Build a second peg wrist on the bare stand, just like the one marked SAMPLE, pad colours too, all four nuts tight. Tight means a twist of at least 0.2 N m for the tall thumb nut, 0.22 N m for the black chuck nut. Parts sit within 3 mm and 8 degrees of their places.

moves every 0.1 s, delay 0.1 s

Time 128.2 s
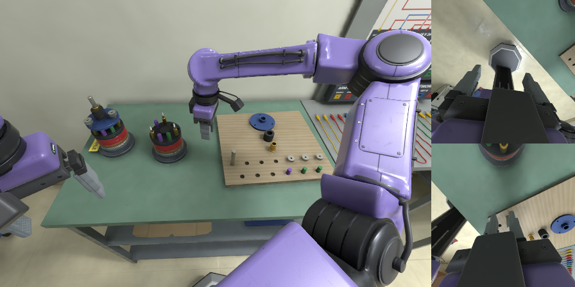C549 R490605355499600500523500597026e572538328 L436571281500600500583500556094e392520210 E466549

R568516489499503499500e565566478
R566516488499503499500e558589476
R566517489499503499500e547600468
R568518491500504498500e535596458
R568519491500504498500e525582450
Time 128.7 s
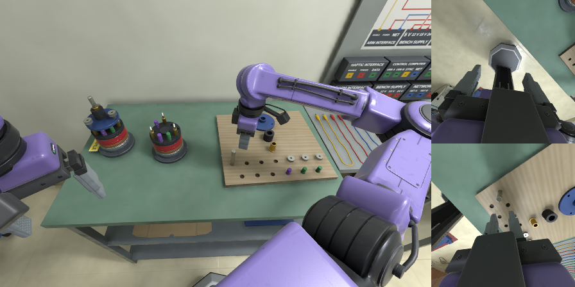C549 R522612350498600500528501596026e599569317 L436572281500600500583500556094e392520210 E466549

R567519490500504498500e521559444
R567520489500504498500e519538440
R568520490500504498500e518521437
R567521490499504498500e515512439
R564521490499503498500e511506442
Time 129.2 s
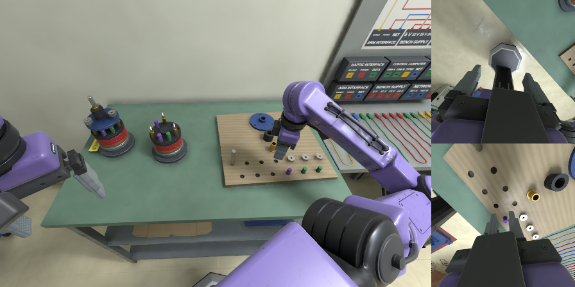C549 R551620346498600501533500594026e609596292 L436571281500600500583500556094e392520210 E466549

R555520491e507502452
R542516493500501498500e504499464
R527511496e502498478
R513506498e501498490
R505502500
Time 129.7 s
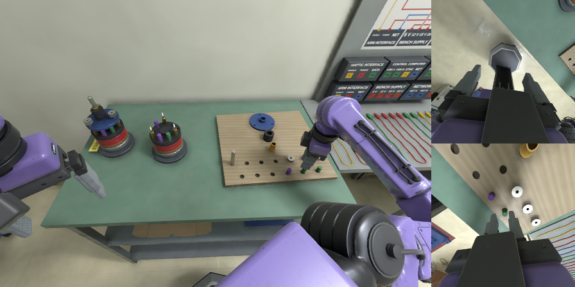C549 R573628342499600500536500593026e612598272 L436572281500600500583500556094e392520210 E466549

hold
hold
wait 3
R500510500e500501496
R501520499e499503493
R501526499
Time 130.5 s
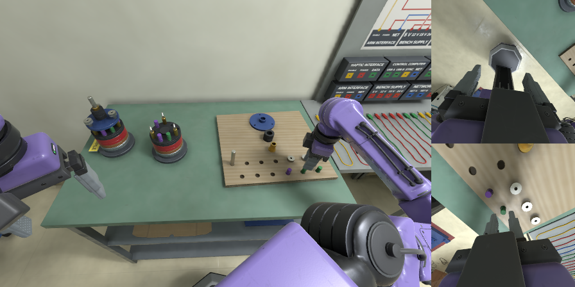C549 R574629342500600500536500593026e612598271 L436572281500600500583500556094e392520210 E466549

R501524499
R500516500
hold
hold
hold
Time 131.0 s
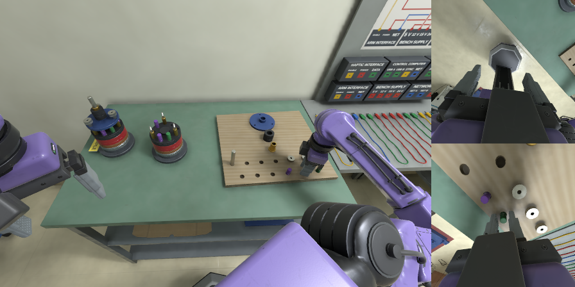C549 R574638342500600500536500593026e611601269 L436572281500600500583500556094e392520210 E466549

R500500500500500500481
hold
hold
hold
R500498500
R500490500
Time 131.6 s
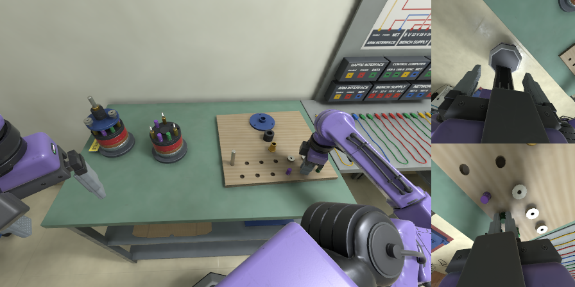C549 R574638342500600500536500593013e611601269 L436572281500600500583500556094e392520210 E466549

R498479501
R488470504500501500500
R474466508
R459466513500501500500
R448468517500502500500e499470555
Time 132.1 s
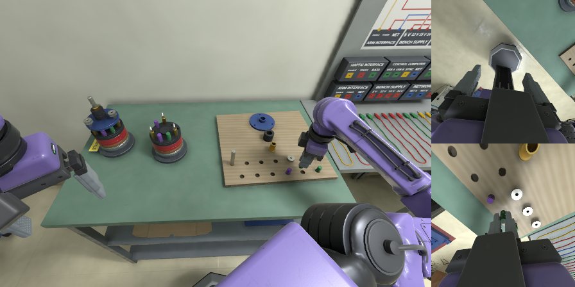C549 R569628344500600500537500593013e613594274 L436572281500600500583500556094e392520210 E466549

R442471519
R439472520500502501500
R438474520500502501500
R438475520500503501500
R437477520
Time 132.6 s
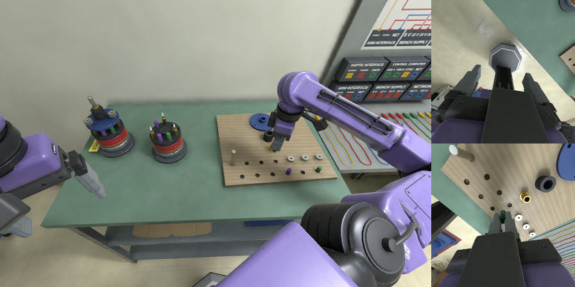C549 R544615352501600499540500592013e610580300 L436572281500600500583500556094e392520210 E466549

R437478520501502501500
R437479521501502501500
R437480521501503501500
R436481521
R436482521501502501500
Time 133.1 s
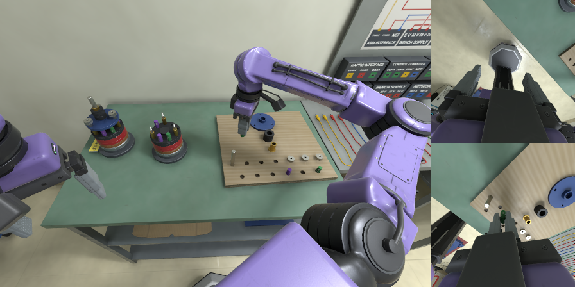C549 R516606361501600499543500590013e593566323 L436572281500600500583500556094e392520210 E466549

R436483521501502501500
R436484521501503501500e441481525
R436485522
R435486522501502501500
R435488522501502501500
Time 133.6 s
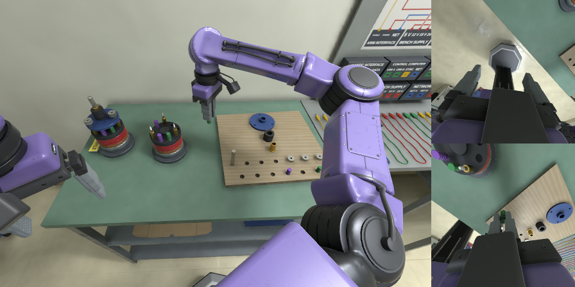C549 R491600369501600499546501589013e567555337 L436572281500600500583500556094e392520210 E466549

R435490522e430492506
R436492522502502501500e428497501
R440496521502502501500e430502496
R456512516e449509496
R475527510
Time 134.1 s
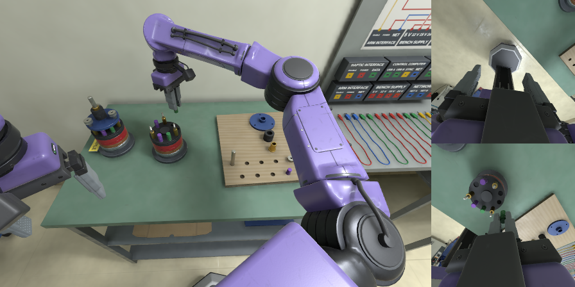C549 R460596379501600499548501587013e535551339 L436572281500600500583500556094e392520210 E466549

R491534506
R500530504
R502519503
hold
hold
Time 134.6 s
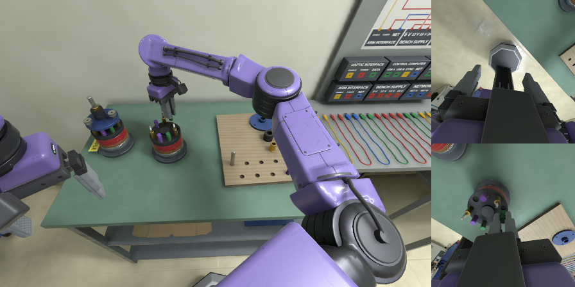C549 R456607380500600500549500587013e528556339 L436572281500600500583500556094e392520209 E466549

hold
hold
hold
hold
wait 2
R500507500
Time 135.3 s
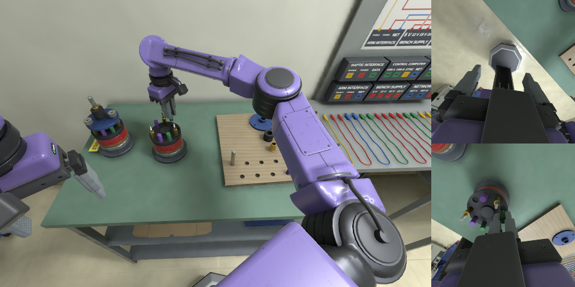C549 R456608381500600500549500587013e529557339 L436572281500600500583500556094e392520210 E466549

R500513500
R500517500
R500514500
R500512500
R500510500
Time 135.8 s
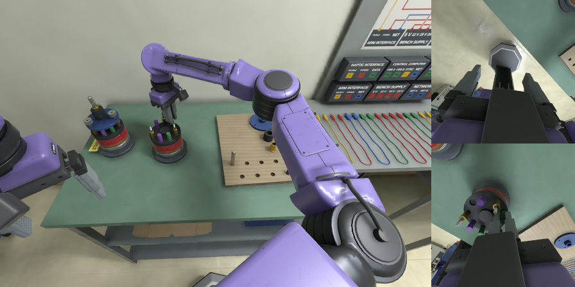C549 R456613381500600500549500587013e529558339 L436572281500600500583500556094e392520209 E466549

hold
hold
hold
R501500500500500500510
hold
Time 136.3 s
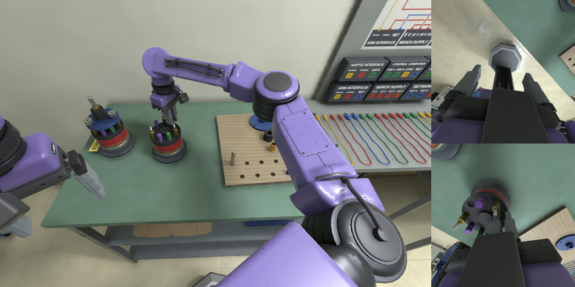C549 R456615381500600500549500587013e529559340 L436572281500600500583500556094e392520210 E466549

hold
R500500500
R500498500
R500489500e499499500
R501478499e501494499
R509470496e510489500
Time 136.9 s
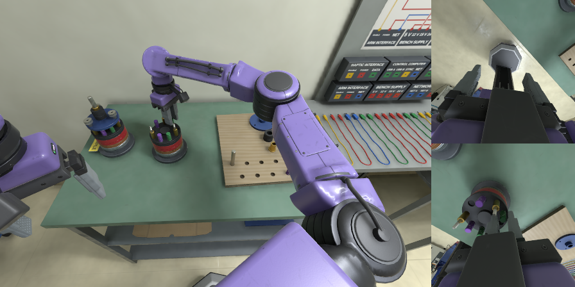C549 R456614381500600500549500587023e529559340 L436572281500600500583500556094e392520210 E466549

R520469492500501500500
R537481486500504500500
R551495481500506500503
R560508478499507500500e570502499
R563513477499507500500e569507495
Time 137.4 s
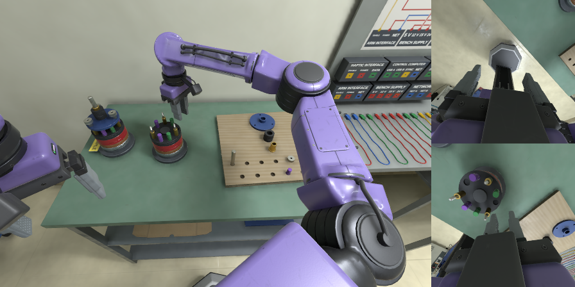C549 R469605376499600501553499585026e543554340 L436572281500600500583500556094e392520210 E466549

R563516476499507499500e567511490
R562517476499508499500e564512485
R561517476499508499500e561515481
R561517476499508499500e560518476
R562518476499507499500
